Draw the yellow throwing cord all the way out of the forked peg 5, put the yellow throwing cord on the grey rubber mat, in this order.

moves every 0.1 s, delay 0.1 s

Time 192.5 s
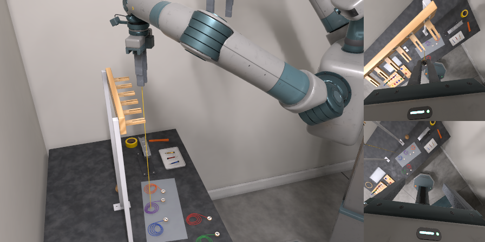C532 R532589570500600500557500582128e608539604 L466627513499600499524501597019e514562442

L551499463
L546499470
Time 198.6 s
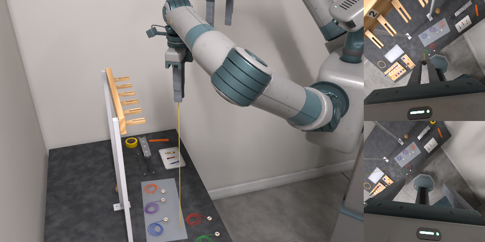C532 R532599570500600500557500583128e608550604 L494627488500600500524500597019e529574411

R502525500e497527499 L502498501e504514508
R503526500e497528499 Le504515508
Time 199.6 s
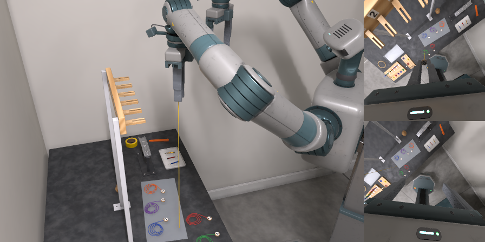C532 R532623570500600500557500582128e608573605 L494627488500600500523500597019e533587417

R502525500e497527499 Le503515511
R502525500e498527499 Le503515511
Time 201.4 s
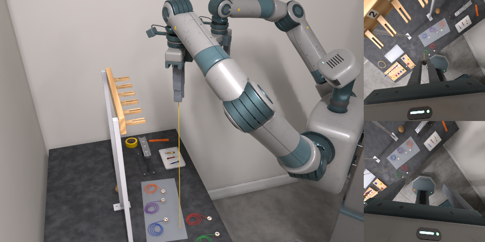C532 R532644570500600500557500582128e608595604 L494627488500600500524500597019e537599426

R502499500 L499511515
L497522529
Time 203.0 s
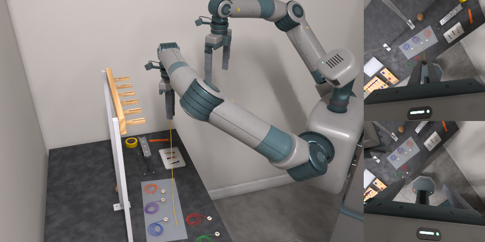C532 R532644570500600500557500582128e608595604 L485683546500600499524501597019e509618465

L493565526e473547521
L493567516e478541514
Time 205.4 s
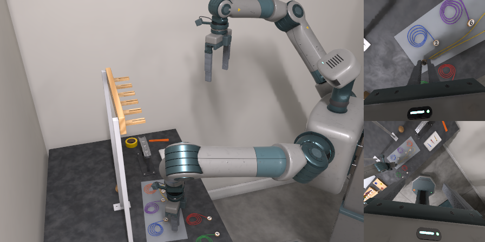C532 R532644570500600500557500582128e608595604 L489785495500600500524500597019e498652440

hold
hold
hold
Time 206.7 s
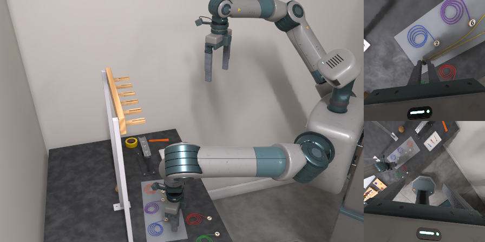C532 R532644570500600500557500582128e608595604 L489787494500600500523500597019e498653441

L502512492500500500513
hold
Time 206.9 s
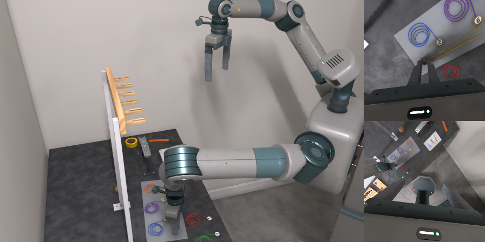C532 R532644570500600500557500582128e608595604 L489789493500600500523500597031e498655440

hold
hold
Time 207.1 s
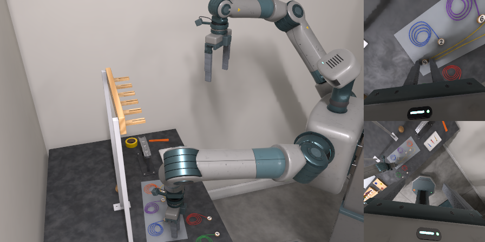C532 R532644570500600500557500582128e608595604 L489790492500600500523500597032e498655440

L502498500
L501490500
L501481500
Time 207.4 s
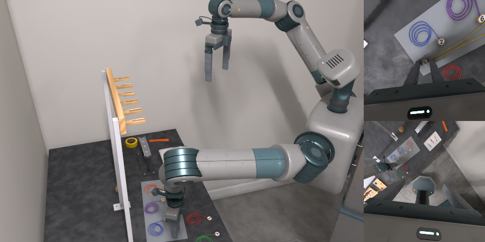C532 R532644570500600500557500582128e608595604 L489790492500600500523500597032e498655440

L502471501
L503465501
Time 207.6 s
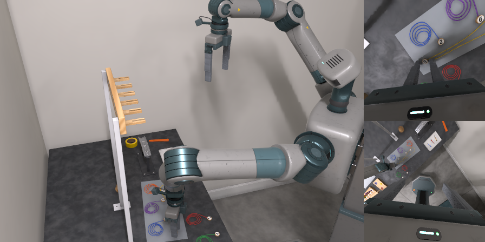C532 R532644570500600500557500582128e608595604 L489787492500600500523500597032e499652438

L505458502
L508454502
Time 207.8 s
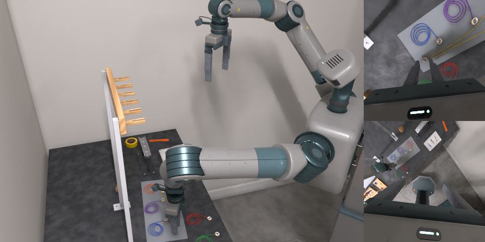C532 R532644570500600500557500582128e608595604 L489782492500600500523500597032e500651437

L510453503
L512456503
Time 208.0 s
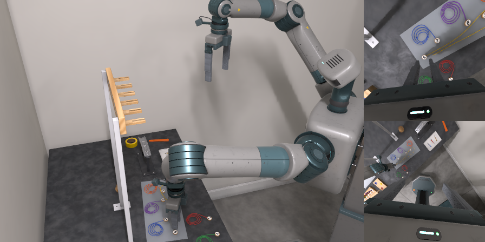C532 R532644570500600500557500582128e608595604 L491773492500600500523500597032e503644433

L512465503
L509475502
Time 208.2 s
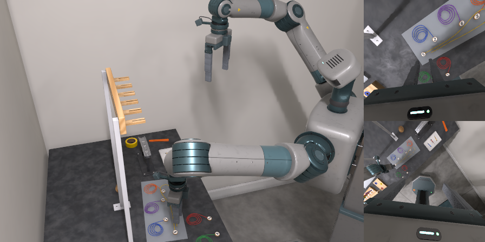C532 R532644570500600500557500582128e608595604 L492766493500600500523500597032e505640431

L506486501
L503493501
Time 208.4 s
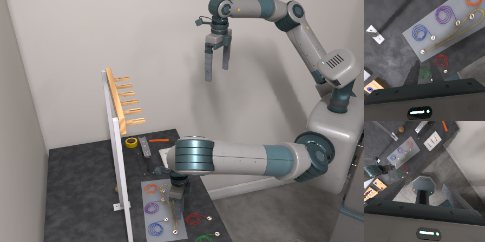C532 R532644570500600500557500582128e608595604 L494762493500600500523500597032e506638430

hold
hold
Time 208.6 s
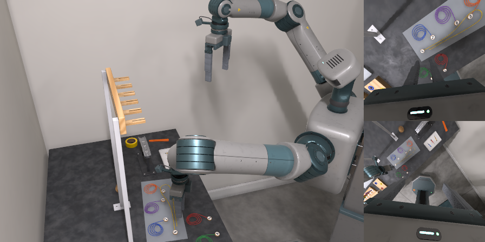C532 R532644570500600500557500582128e608595604 L494761493500600500523500597032e506638430

hold
hold
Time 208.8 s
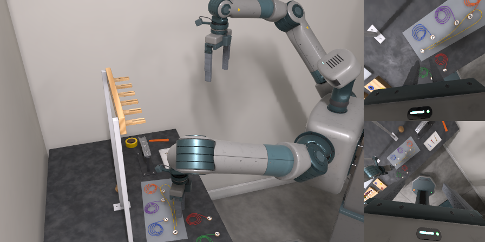C532 R532644570500600500557500583128e608595604 L494761493500600500523500597032e506638430

hold
hold
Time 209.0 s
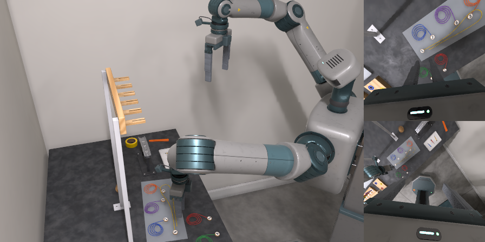C532 R532644570500600500557500582128e608595604 L494761493500600500523500597032e506638430

hold
hold
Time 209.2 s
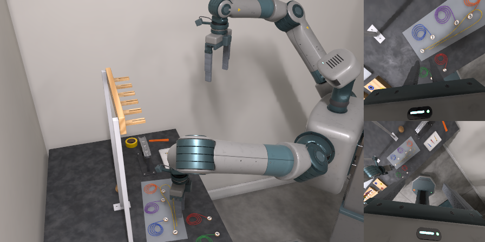C532 R532644570500600500557500582128e608595604 L494761493500600500523500597032e506638430

hold
hold
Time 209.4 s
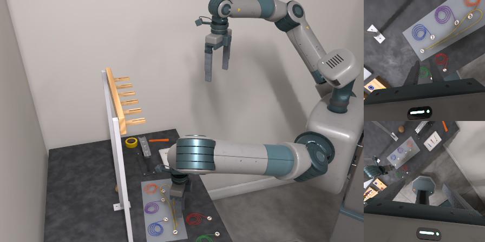C532 R532644570500600500557500582128e608595604 L494761493500600500523500597032e506638430

done
